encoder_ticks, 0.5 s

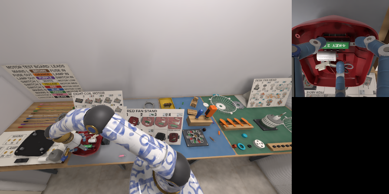R joints -52 51 15 76 -19 55 25, 350 485 917, 6 -3 -100, 67 74 2, 59, tips 0 -37 146, 33 19 147, -32 19 146. Torso joints 585. Base. Head -15 45. Camera 18 130 1612, 68 -18 -71, -26 -97 0
1461,2632,2221,2917,1829,2670,2329,59,0,-37,146,33,19,147,-32,19,146,585,0,0,2048,1877,2561

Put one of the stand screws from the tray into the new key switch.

1464,2615,2225,2913,1834,2691,2324,70,0,-42,146,37,22,146,-37,21,146,585,0,0,2048,1878,2561
